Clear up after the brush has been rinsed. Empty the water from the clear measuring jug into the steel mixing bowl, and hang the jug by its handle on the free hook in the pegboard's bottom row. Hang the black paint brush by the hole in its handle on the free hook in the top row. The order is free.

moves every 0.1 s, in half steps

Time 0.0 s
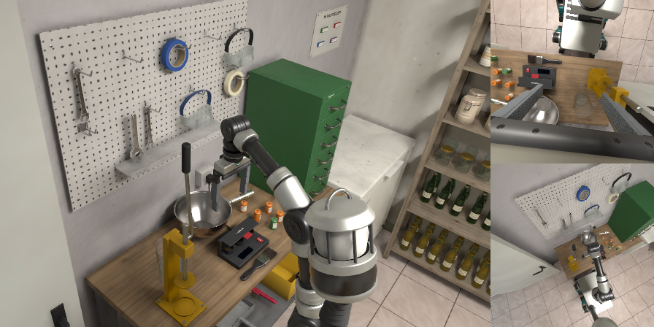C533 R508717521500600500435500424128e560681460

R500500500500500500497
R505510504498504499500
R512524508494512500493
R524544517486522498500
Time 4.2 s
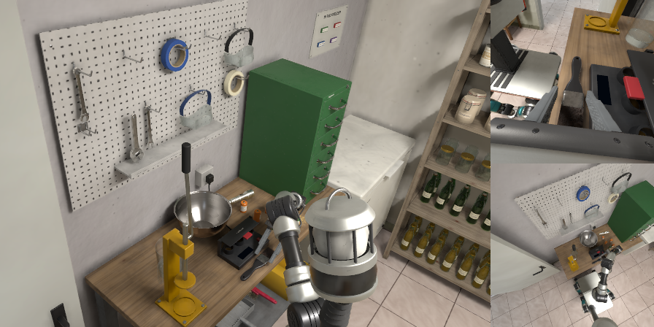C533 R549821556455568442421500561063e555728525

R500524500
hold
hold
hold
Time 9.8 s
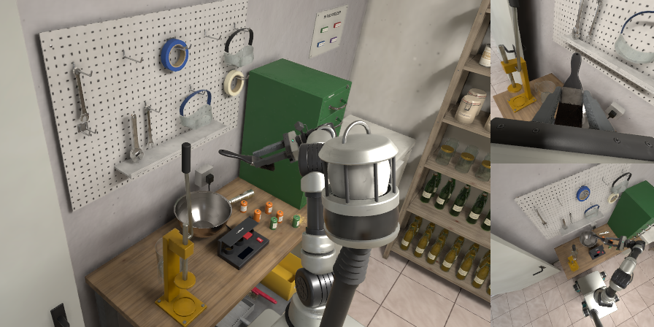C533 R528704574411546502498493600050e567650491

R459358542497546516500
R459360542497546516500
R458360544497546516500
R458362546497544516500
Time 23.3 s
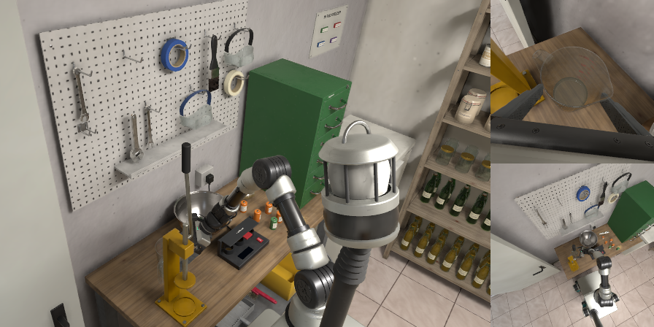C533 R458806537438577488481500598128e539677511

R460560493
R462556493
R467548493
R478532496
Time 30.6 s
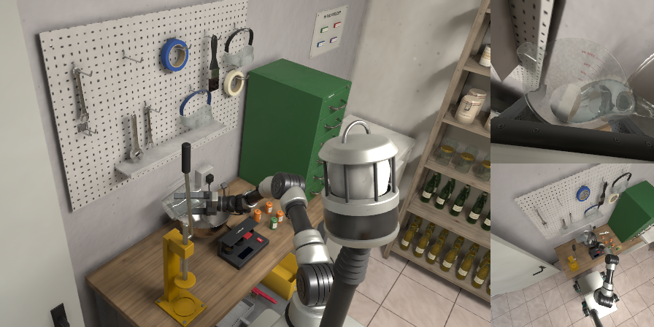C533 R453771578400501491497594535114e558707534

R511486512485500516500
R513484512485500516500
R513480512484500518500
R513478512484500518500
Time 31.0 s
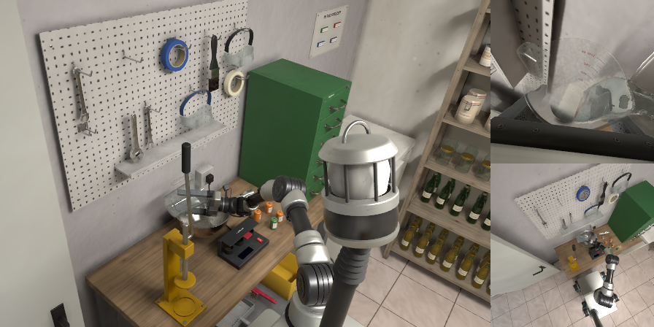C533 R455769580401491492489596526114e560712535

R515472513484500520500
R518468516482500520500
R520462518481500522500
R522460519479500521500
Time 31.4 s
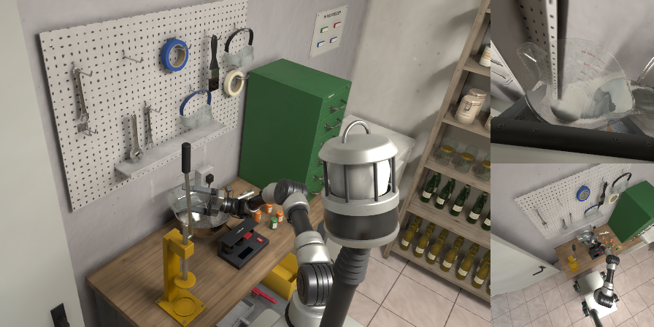C533 R457764582402479493478596517114e562717536

R519460520479500521500
R520458518482500520500
R518462516484500518500
R517468513487500515500
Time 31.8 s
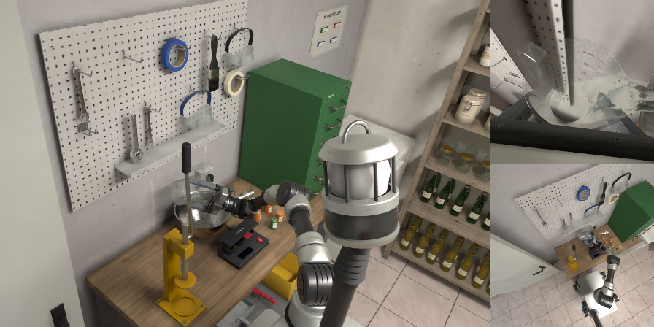C533 R460758585405469496469595508114e565719537

R511476512490500512500
R508482509493500509500
R505488506
R503492503497500503500
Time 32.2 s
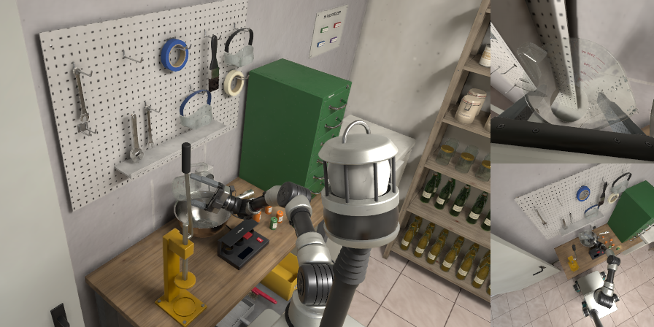C533 R462754587407462498462593502114e566720537

R502496501
hold
hold
hold
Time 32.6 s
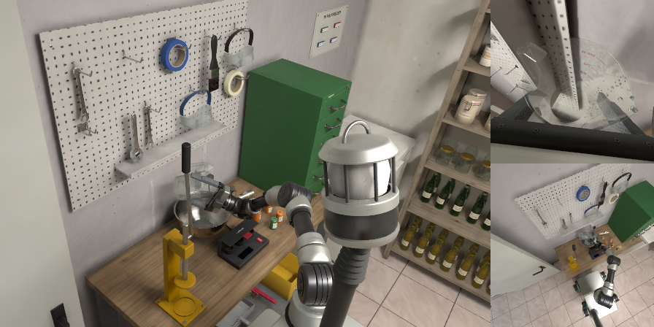C533 R462754587408462498462592501114e566721537

R498484487506500493500
R493468473512500487500
R489440453519498476500e502382480
R485424435525496470500
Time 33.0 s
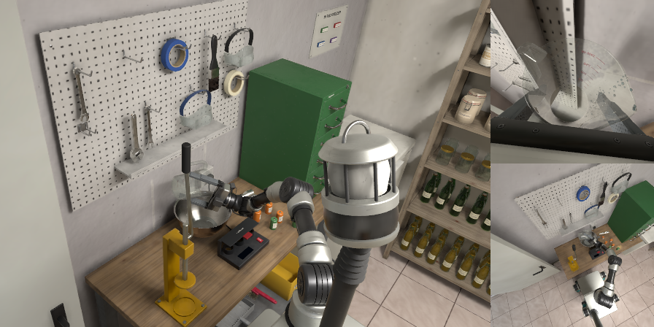C533 R461750584406467496467594506114e567712536

R482412418526492466500
R482408403526490466500
R482412391519488470500
R478416381514486475500
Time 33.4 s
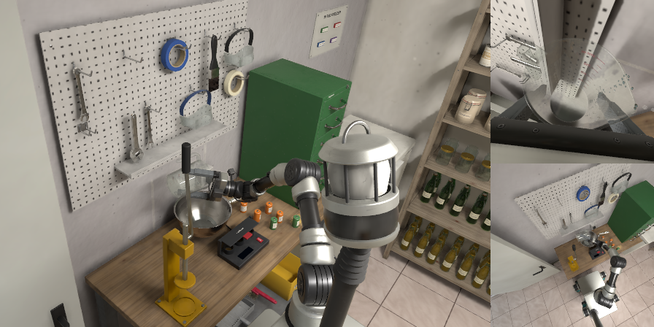C533 R458736570402486489484597518114e567685527

R471420377508484479500
R462418381506482481500
R449414394506484481500
R435408406503486482500
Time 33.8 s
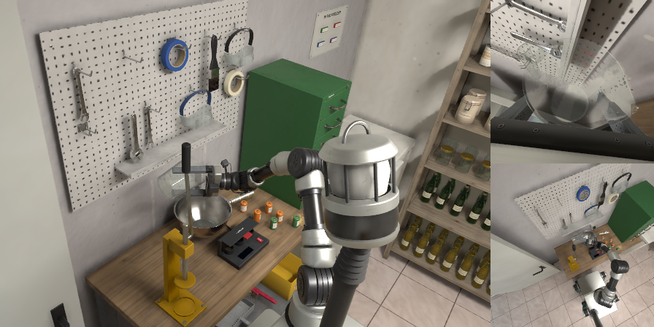C533 R453723551402498480494598521114e565667513

R422404425504488485500
R411402439504488487500
R406400452504490487500
R404398456504490487500
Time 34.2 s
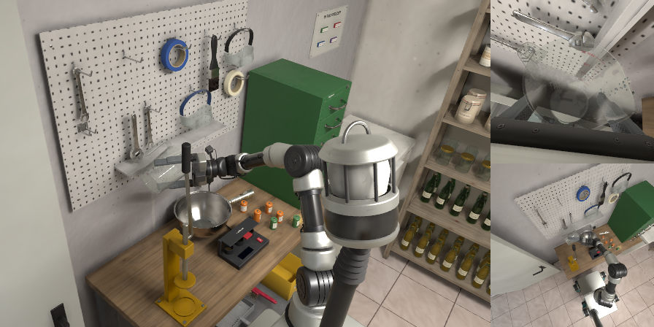C533 R440708540404507473501597523114e560659503

R403396455506492487500
R403398455505492489500
R405402454505494489500
R409412453503494490500
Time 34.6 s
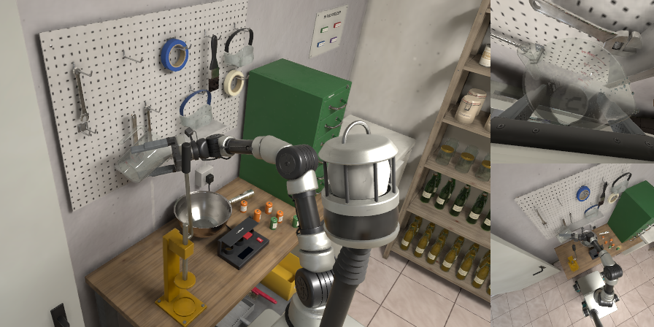C533 R424692532406516469507596526114e553657497

R417430447502496492500
R427450444
R435470437501498498500
R442480433
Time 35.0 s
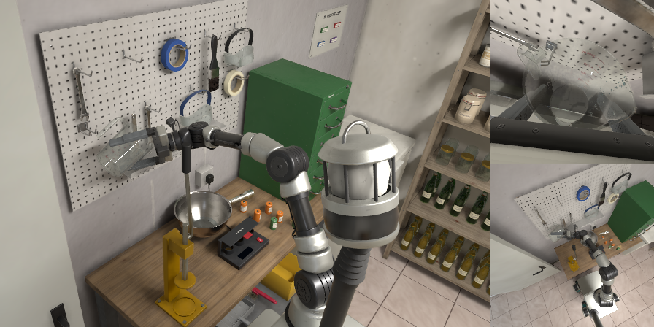C533 R412683524408519467510596527114e547657494

R449488438
R457492446
R473496465
hold
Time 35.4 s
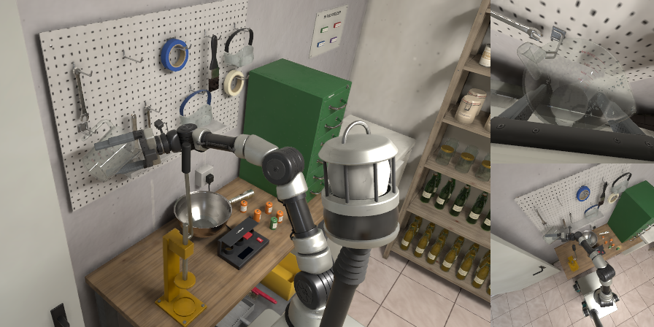C533 R404681515408520467510596527114e544657491

hold
hold
hold
hold
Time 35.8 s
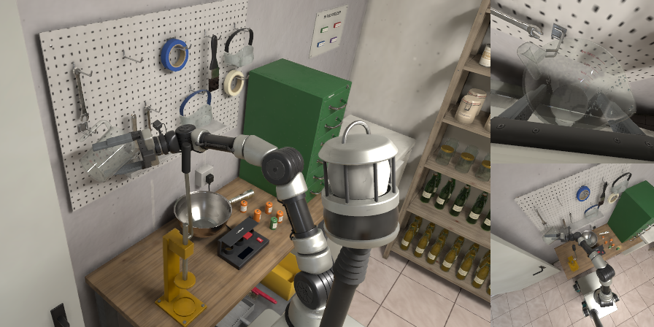C533 R404681514408519467510596527114e543657491

hold
hold
hold
R493504504
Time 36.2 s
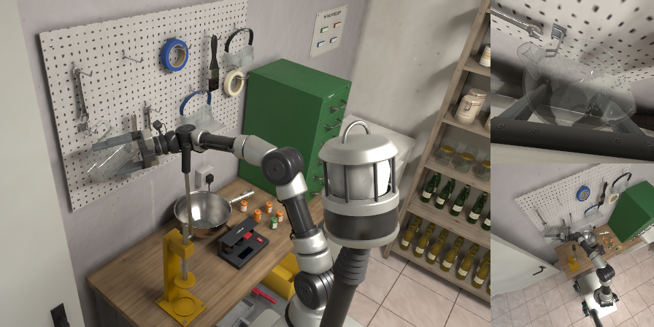C533 R404682514408519467510596527114e543657491

R483508510
R475514516
R470514516502502501500
R470516516
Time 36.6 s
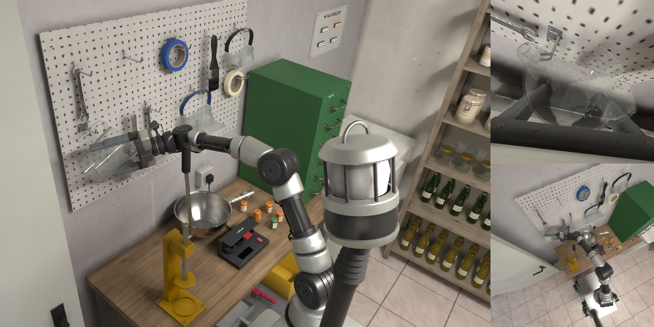C533 R401683515408520467511596527114e540659493

R469514514
R469516514
R469516512
R473516513499502502500
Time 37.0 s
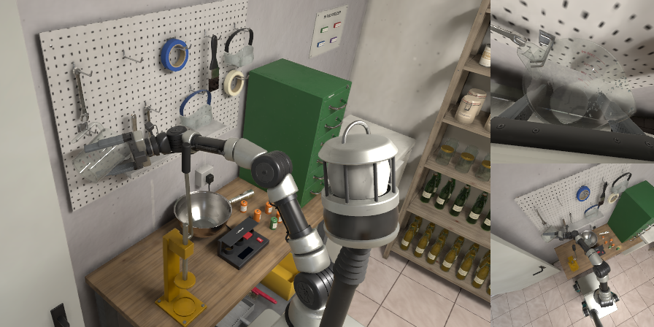C533 R396686518408520467511595528114e536663495

R476516510
R484518506
R491516504
R496512501
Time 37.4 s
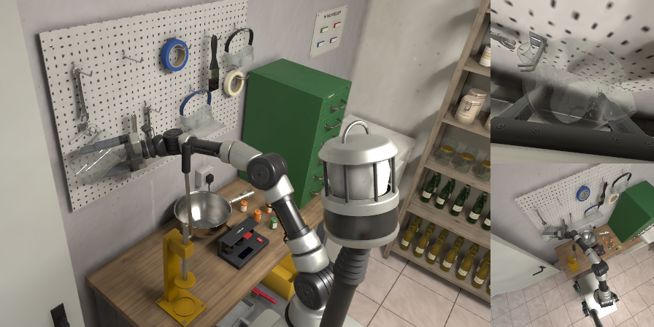C533 R392689519407519468510596528114e533666496

hold
R500502500
hold
hold
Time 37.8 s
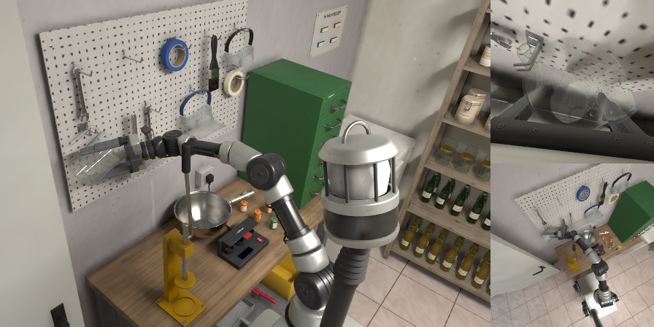C533 R392690519407519468510596528114e533667497

R500500500500500500514
hold
hold
hold
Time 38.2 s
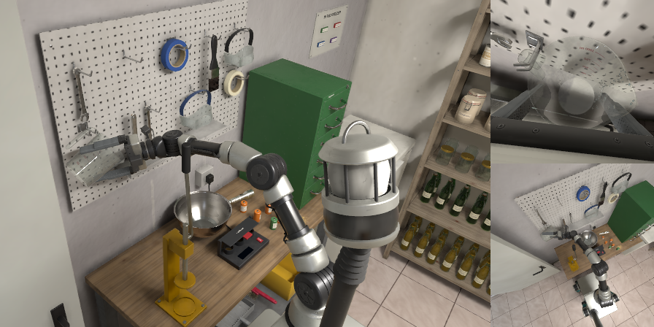C533 R392690519407519468510596528128e533667497

hold
hold
R510498503
R523494507
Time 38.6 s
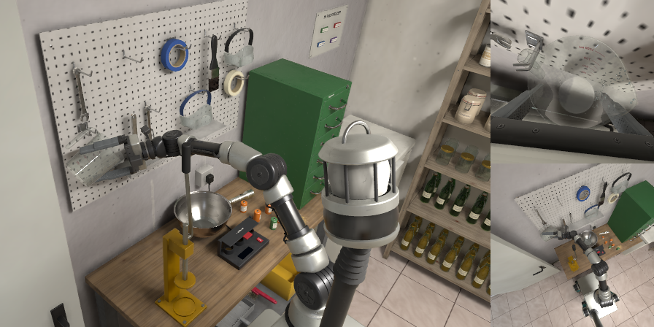C533 R392690519407519468510596528128e533666497

R540492514
R549488516
R553488517
R555486518
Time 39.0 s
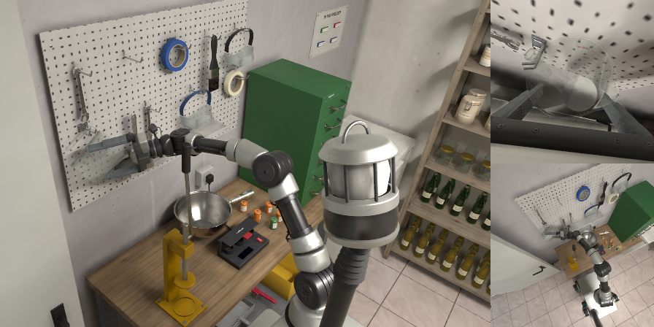C533 R399689521407519468510596527128e538663496

R561486520
R571484522
R585484529
R597480532
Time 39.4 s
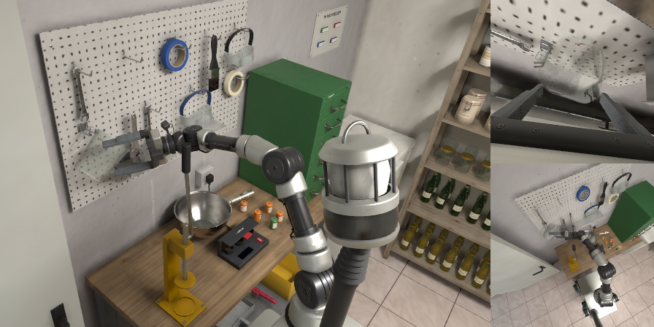C533 R410686525407519468510596528128e545659495

R605480534
R605478534
R595482532
R576484524
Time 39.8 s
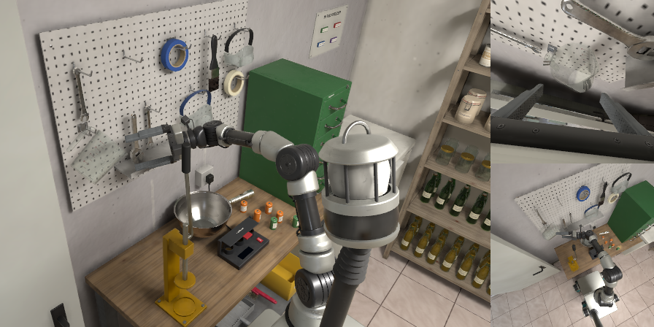C533 R426683531407519469510596528128e555654493

R551490517
R529494508
hold
hold
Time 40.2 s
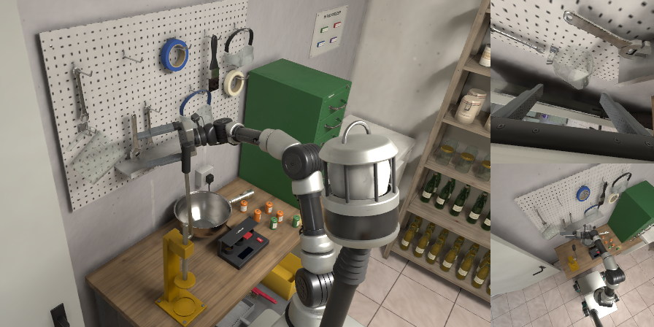C533 R433681533407519468510596528128e558652492

hold
hold
hold
hold
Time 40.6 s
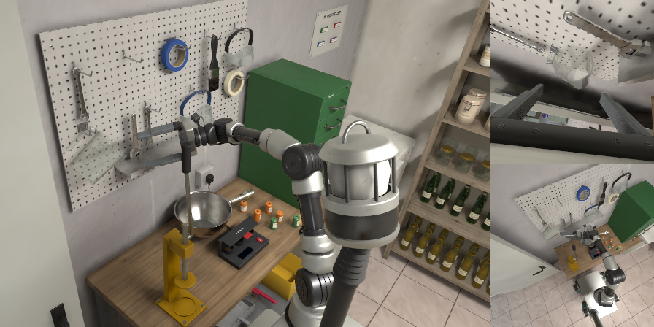C533 R433681533407519468510596528128e558652492

hold
hold
hold
hold
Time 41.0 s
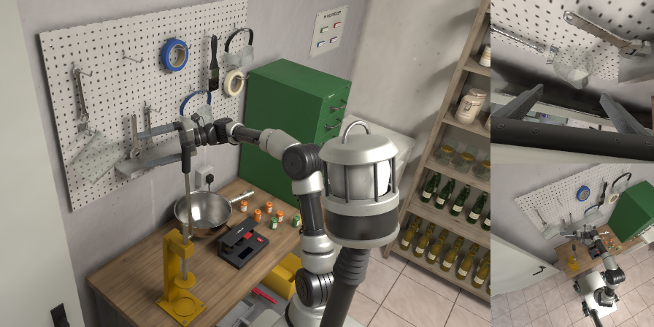C533 R433681533407519468510596528128e558652492

hold
hold
hold
hold
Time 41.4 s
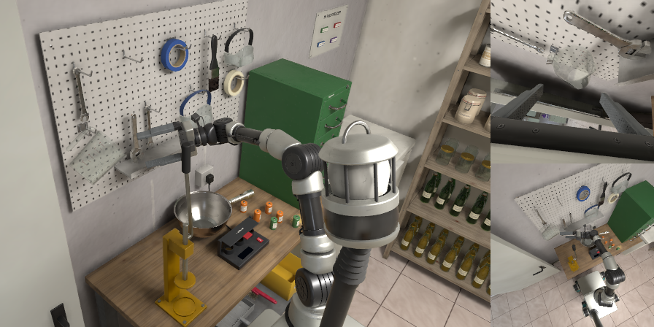C533 R433681533407519468510596528128e558652492

hold
hold
hold
hold
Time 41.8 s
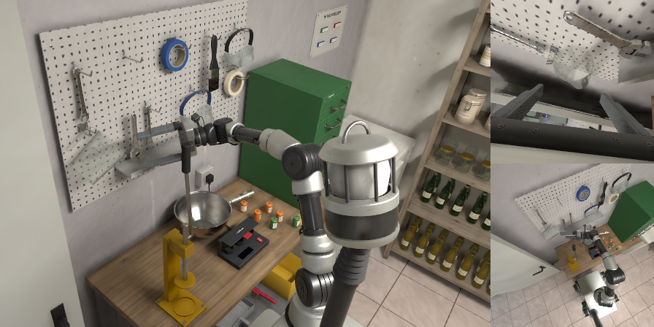C533 R433681533407519468510596528128e558652492

done
